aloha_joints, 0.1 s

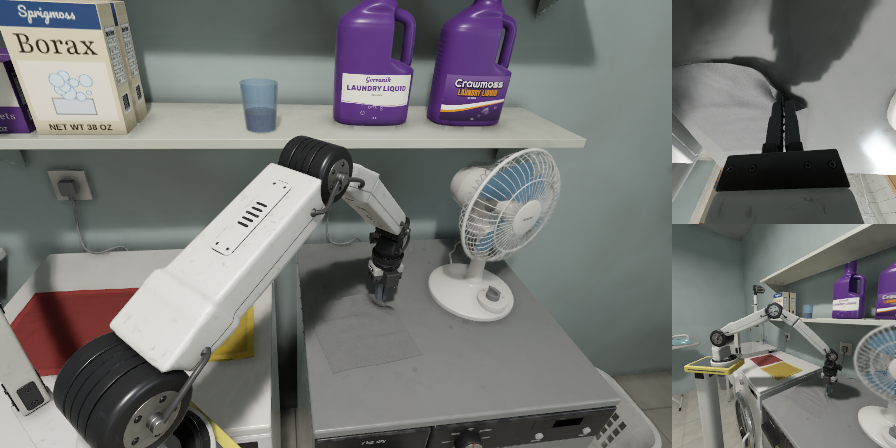R joints -2 60 73 1 48 -54, 666 23 42, -2 1 -100, 83 -56 -2, 2. Camera 40 -282 643, 70 50 -52, 60 -80 5
[-0.036, 1.046, 1.276, 0.020, 0.835, -0.950, 0.03]

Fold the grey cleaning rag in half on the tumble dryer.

[-0.040, 0.912, 1.512, 0.022, 0.737, -0.948, 0.03]
